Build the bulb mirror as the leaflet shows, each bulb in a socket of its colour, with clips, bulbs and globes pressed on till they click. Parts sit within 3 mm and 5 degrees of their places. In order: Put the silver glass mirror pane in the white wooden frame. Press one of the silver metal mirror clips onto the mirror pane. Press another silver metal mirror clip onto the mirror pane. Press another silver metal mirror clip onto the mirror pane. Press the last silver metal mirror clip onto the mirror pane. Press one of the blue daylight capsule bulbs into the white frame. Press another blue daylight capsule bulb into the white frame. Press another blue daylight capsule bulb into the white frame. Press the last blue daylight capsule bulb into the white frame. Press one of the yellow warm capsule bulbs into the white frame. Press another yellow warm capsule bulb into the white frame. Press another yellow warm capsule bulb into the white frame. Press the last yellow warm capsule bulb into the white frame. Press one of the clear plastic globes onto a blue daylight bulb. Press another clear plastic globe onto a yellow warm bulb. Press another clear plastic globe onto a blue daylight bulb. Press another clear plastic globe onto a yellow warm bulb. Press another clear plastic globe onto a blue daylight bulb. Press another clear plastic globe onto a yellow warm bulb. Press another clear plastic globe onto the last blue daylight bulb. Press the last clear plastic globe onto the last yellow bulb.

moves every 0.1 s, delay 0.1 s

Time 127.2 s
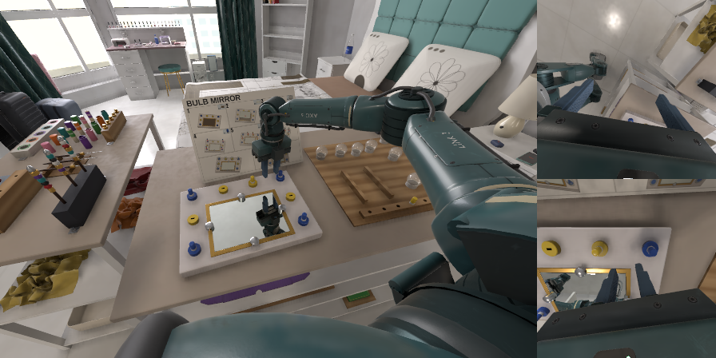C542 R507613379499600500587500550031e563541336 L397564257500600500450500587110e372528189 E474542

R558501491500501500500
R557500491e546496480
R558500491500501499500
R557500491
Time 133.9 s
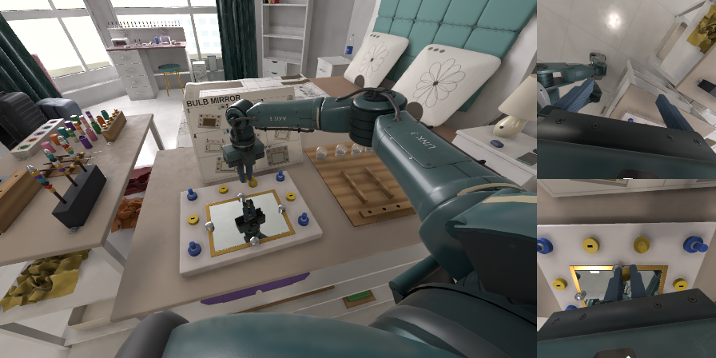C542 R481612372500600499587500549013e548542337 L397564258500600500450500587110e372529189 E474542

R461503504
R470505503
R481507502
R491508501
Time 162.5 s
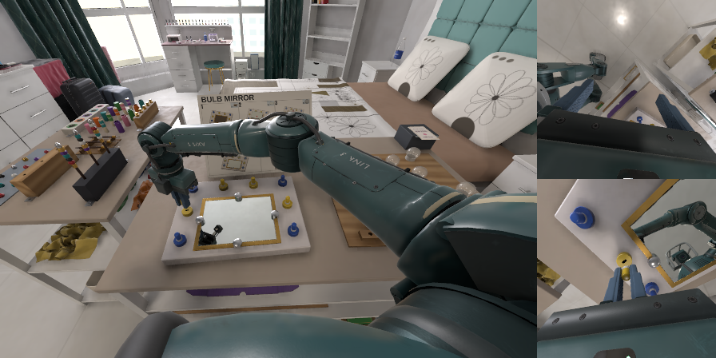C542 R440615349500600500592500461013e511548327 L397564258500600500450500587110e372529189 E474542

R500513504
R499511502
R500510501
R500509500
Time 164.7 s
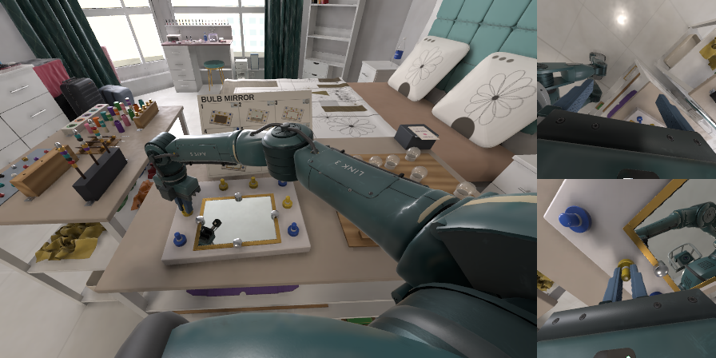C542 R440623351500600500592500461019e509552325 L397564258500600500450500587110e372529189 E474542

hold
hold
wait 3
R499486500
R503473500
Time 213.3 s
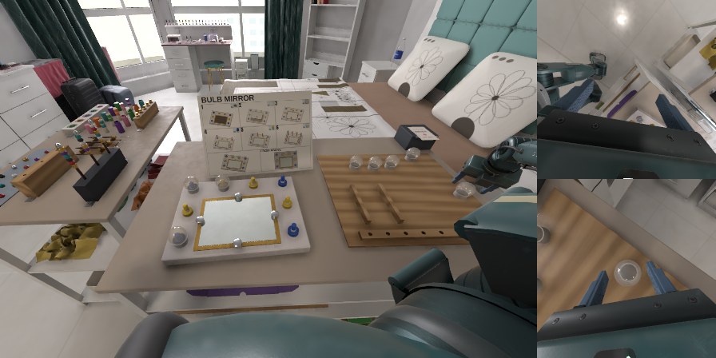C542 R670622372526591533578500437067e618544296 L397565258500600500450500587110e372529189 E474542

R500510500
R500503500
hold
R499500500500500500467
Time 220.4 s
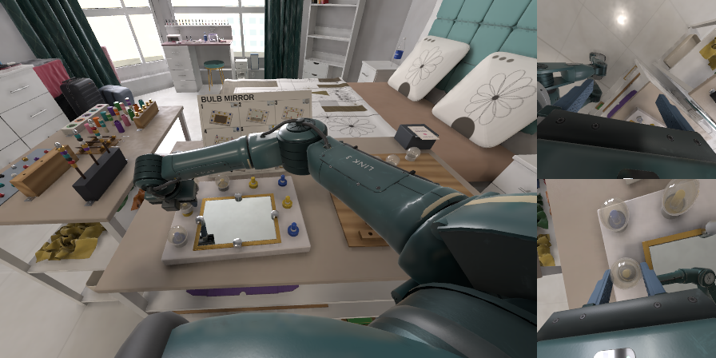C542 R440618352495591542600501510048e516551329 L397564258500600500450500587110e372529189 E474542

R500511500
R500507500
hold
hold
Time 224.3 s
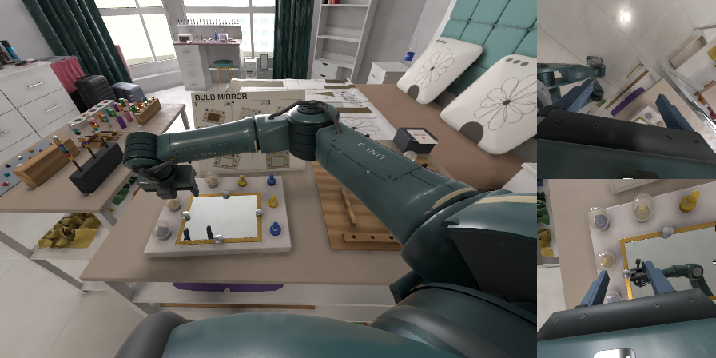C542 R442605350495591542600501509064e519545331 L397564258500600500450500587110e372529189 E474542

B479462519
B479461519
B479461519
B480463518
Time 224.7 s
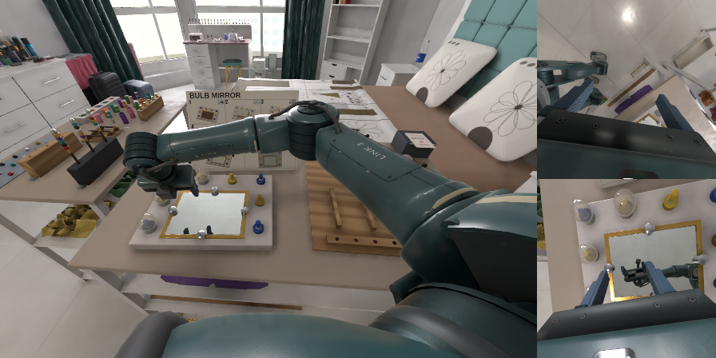C542 R442604350495591542600501509064e519545331 L397564258500600500450500587110e372529189 E474542

B480465517
B482467516
B483469515
B485472514
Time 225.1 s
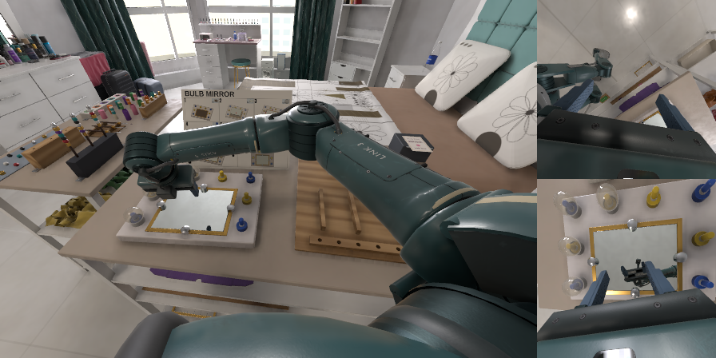C542 R442604350495591542600501509064e519545331 L397564258500600500450500587110e372529189 E474542

B487476512
B490481509
B492486507
B495491505
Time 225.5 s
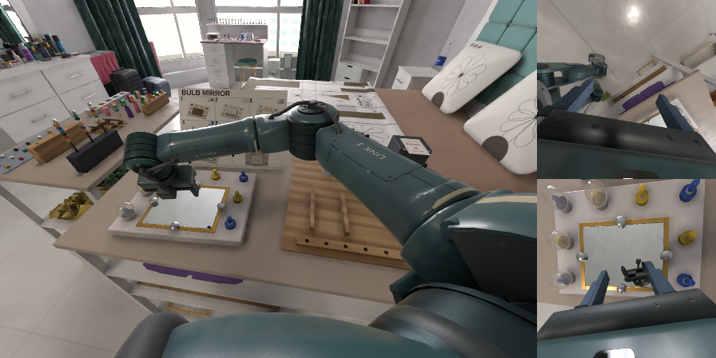C542 R442604350495591542600501509064e519545331 L397564258500600500450500587110e372529189 E474542

B497495502
hold
hold
hold
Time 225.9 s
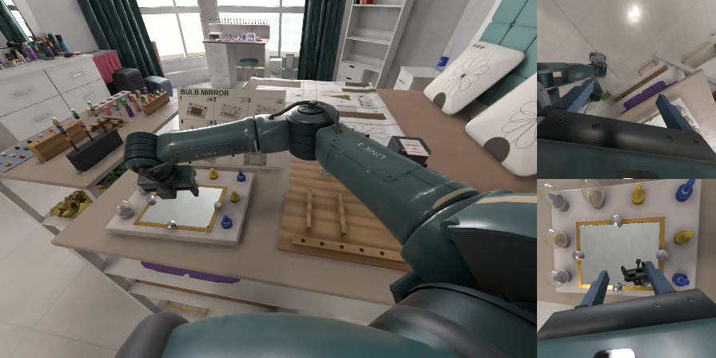C542 R442604350495591542600501509064e519545331 L397564258500600500450500587110e372529189 E474542

hold
hold
R512501505499499500503
R525502511498497499500
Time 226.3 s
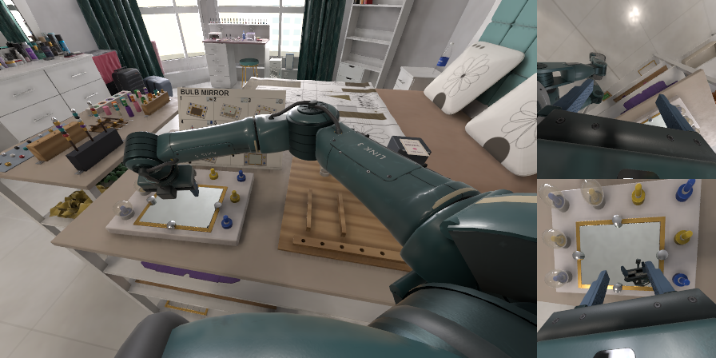C542 R443605350495591541600501510065e519545331 L397564258500600500450500587110e372529189 E474542

R538503518496496499500
R545504521495496499500
R550505523495496498500
R550504523495495498500
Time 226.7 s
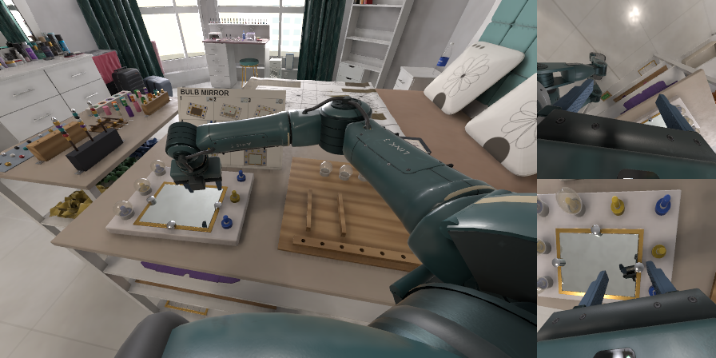C542 R459606357494593536599500515067e534545336 L397564258500600500450500587110e372529189 E474542

R549504523495495498500
R549504523495495498500
R550505522495495498500
R550505523495495498500e540497495
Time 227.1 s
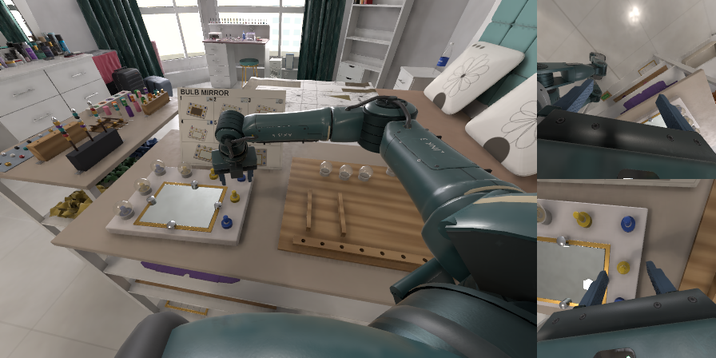C542 R480608367495596528597499522067e554545337 L397564258500600500450500587110e372529189 E474542

R551504524495495498500
R550504524496495498500
R550505523496495498500
R550504523495495498500
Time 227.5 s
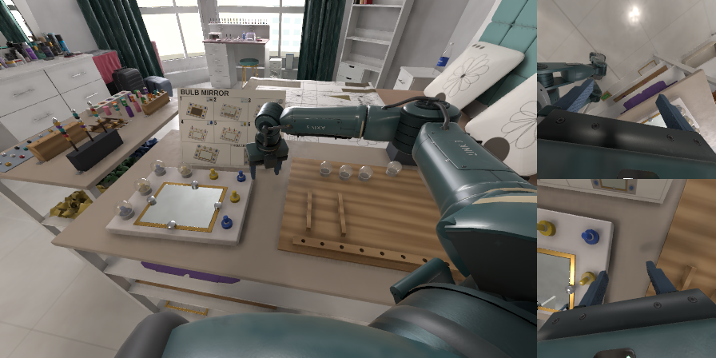C542 R502610376496598520595498530067e570545334 L397564258500600500450500587110e372529189 E474542

R549504523495496498500
R549504522495496498500
R550504522495495498500
R551504523496495498500
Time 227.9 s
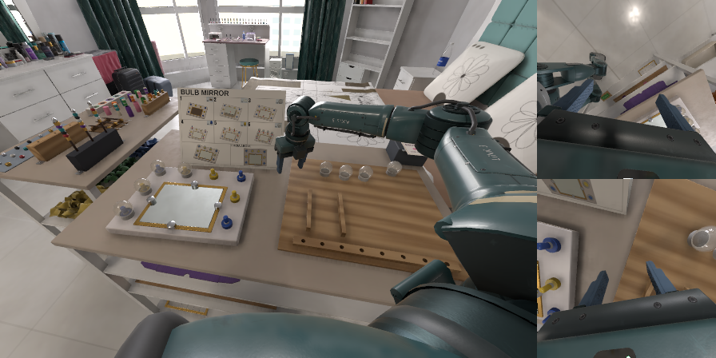C542 R523612385497599512593499536067e580546331 L397564258500600500450500587110e372529189 E474542

R550505523496495498500
R550505523495495498500
R546505521495495498500
R541504518496496498500
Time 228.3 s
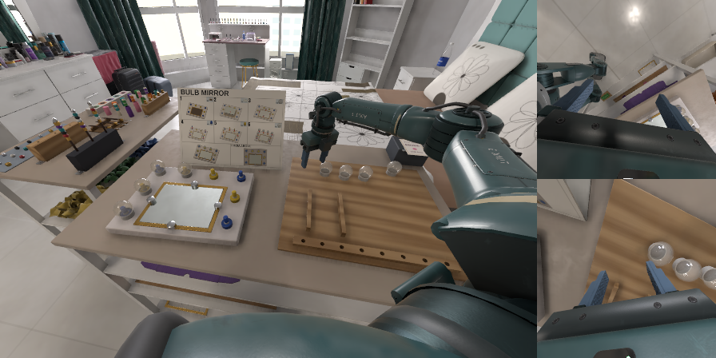C542 R544614394498600504591500542067e584546329 L397564258500600500450500587110e372529189 E474542

R530503514498497498500
R519502509499498499500
R509501504
hold
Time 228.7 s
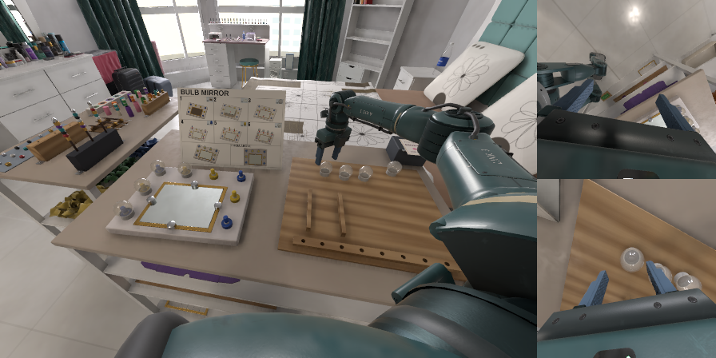C542 R556615399499600500589500546067e582547330 L397564258500600500450500587110e372529189 E474542

R500500500
hold
hold
R503507503500499499500
R506514505
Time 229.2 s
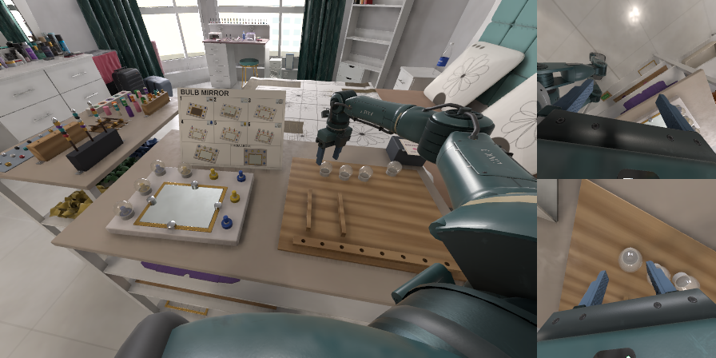C542 R556615400500600500589500546067e582548330 L397564258500600500450500587110e372529189 E474542

R505521504
R503523502
R501521501
R500516500
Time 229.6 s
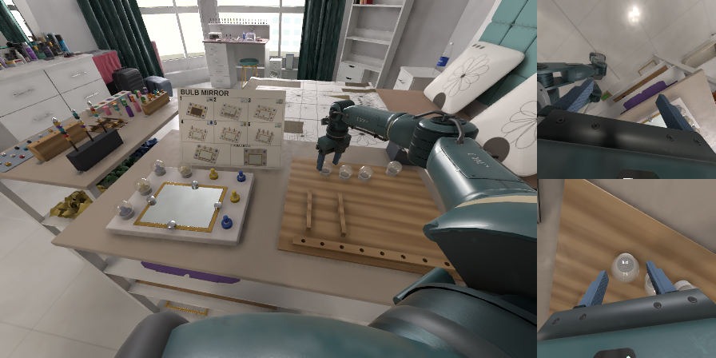C542 R558623401500600500588500547067e578551331 L397564258500600500450500587110e372529189 E474542

R500509500
hold
hold
R500500500500500500467
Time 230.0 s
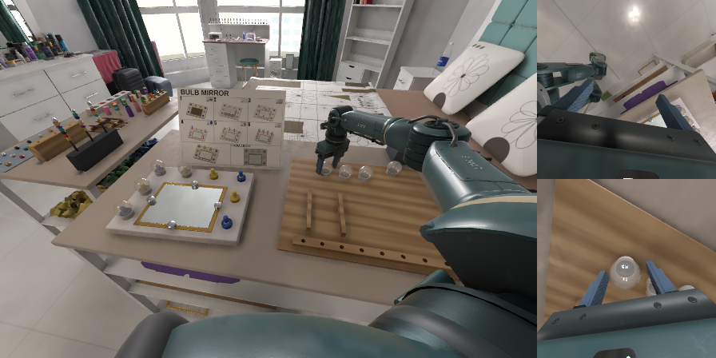C542 R558627401500600500588500547067e577553331 L397564258500600500450500587110e372529189 E474542

hold
hold
hold
hold
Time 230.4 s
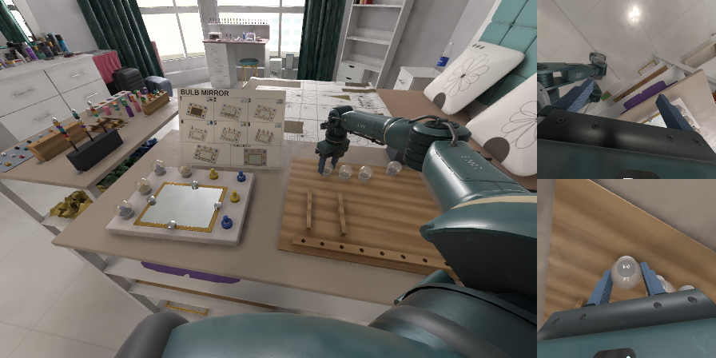C542 R558627401500600500588500547048e577553331 L397564258500600500450500587110e372529189 E474542

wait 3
R500486500
R499471499e509484498
R493459494e512478499
R485458488
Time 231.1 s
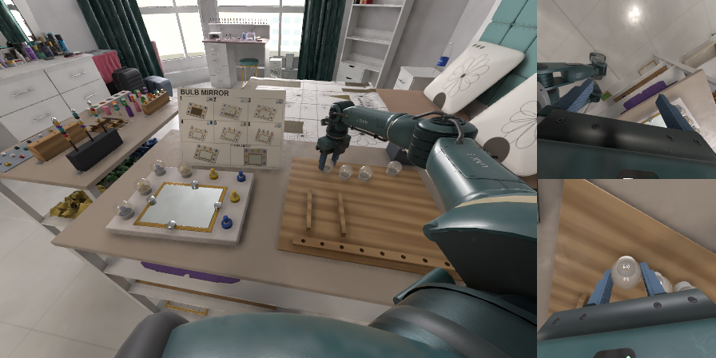C542 R558621401500600500588499547047e579550331 L397564258500600500450500587110e372529189 E474542

R472469479
R461484471
R455495467499499500500
R454498466
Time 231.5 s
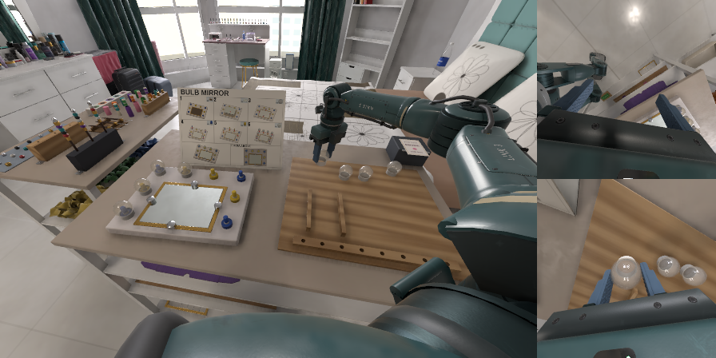C542 R547608393501600501588499547047e584544329 L397564258500600500450500587110e372529189 E474542

R454500466
R454500466499500501500
R453501465
R454501466499499501500
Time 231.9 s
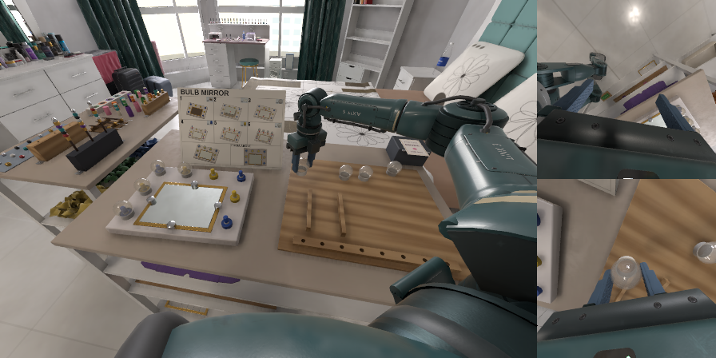C542 R527608379501600500588499547047e583544330 L397564258500600500450500587110e372529189 E474542

R454500466e481499508
R455500466e477497509
R454500466
R455500466499499500500
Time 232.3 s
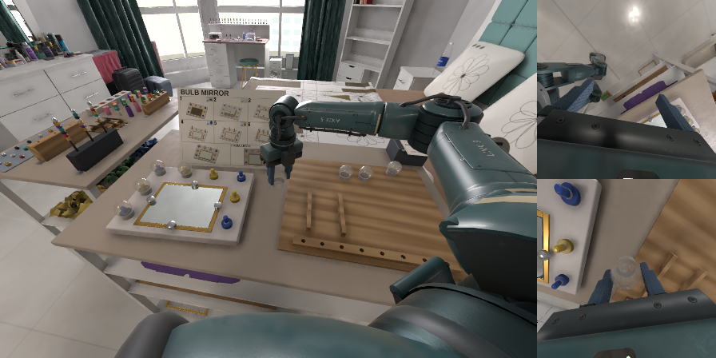C542 R508608365500600500588500548047e575544333 L397564258500600500450500587110e372529189 E474542

R455499466
R455500466
R458500469
R462501472
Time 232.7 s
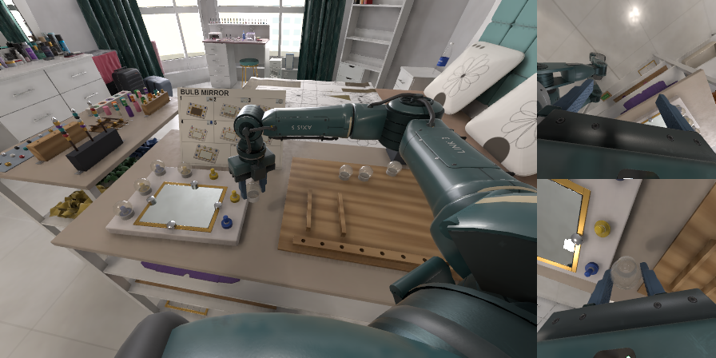C542 R489608351500600500587500549047e561544336 L397564258500600500450500587110e372529189 E474542

R469501477
R476502482499499500500
R484503488
R490504492
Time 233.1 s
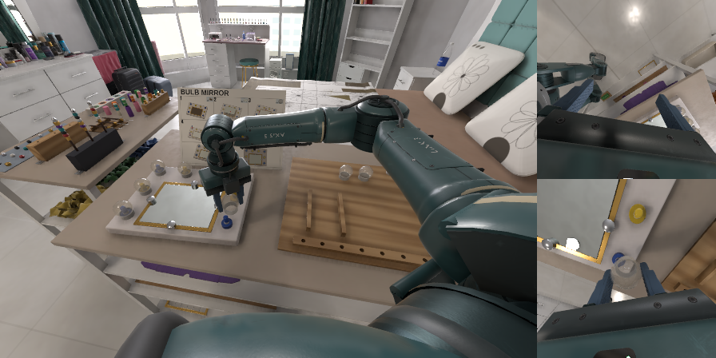C542 R475608341500600500587500549047e549545337 L397564258500600500450500587110e372529189 E474542

R496502497500500501500
hold
hold
R500500500
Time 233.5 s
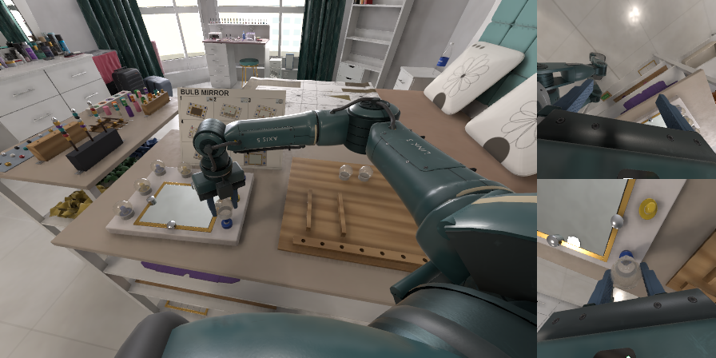C542 R473609339500600500587500549047e547546337 L397564258500600500450500587110e372529189 E474542

hold
hold
R499507500
R499514500
R499518500
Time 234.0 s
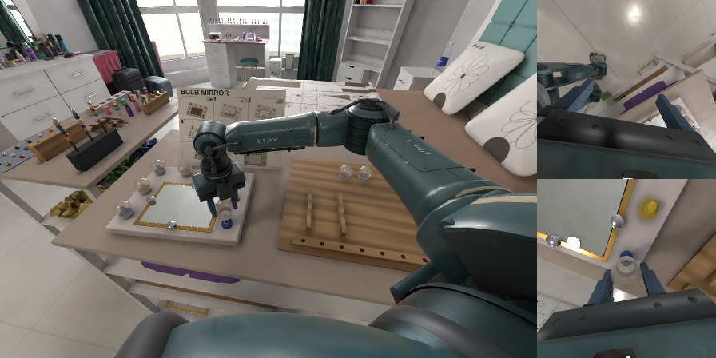C542 R472611339500600500587500550047e547547337 L397564258500600500450500587110e372529189 E474542

R499518500
R499516500
R500514501e497502500
R500513500e497501500
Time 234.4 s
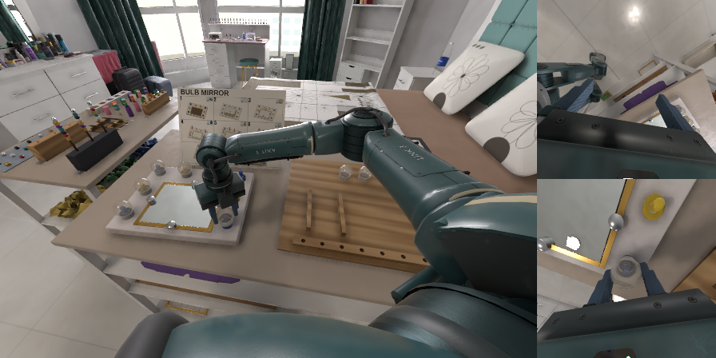C542 R472618339500600500587500550047e546550337 L397564258500600500450500587110e372529189 E474542

R500510500e499505499
R500507500e499505499
hold
hold
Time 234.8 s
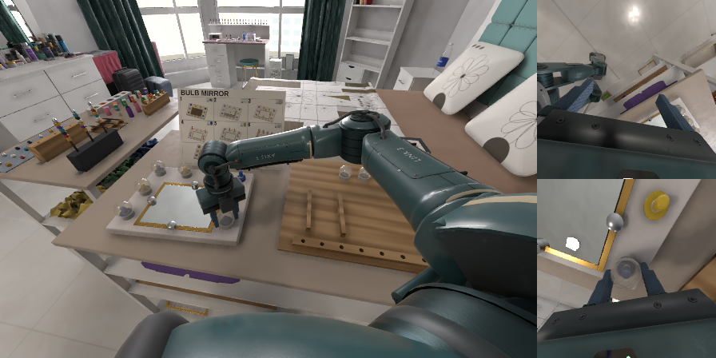C542 R472621339500600500587500550047e545551337 L397564258500600500450500587110e372529190 E474542

hold
R501508500
R501512500
R502516500
R503520500
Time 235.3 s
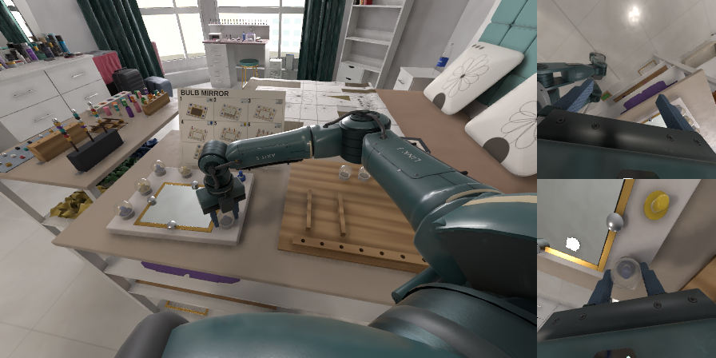C542 R472621339499600501587500550047e545551337 L397564258500600500450500587110e372529190 E474542

R503520499
hold
hold
R501510501
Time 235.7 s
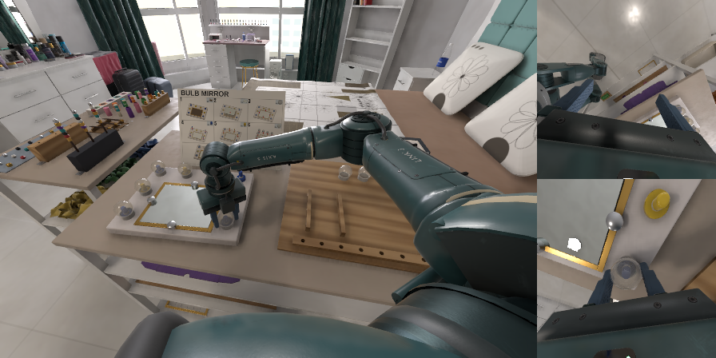C542 R472622339498600501587501550047e546552337 L397564258500600500450500587110e372529190 E474542

R500502501499500498517
R500500502
hold
hold
